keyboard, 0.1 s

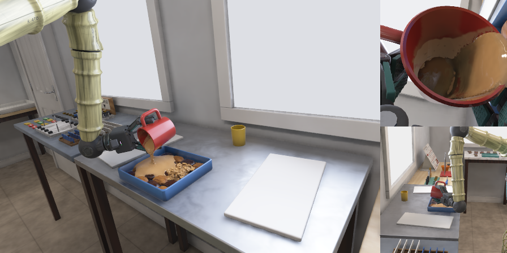R -154 266 774, 99 -10 1, 10 99 11, 87. Base. Camera 391, -4 32 95, 99 12 0

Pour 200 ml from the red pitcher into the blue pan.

> f1 w1 k1 j1 x10
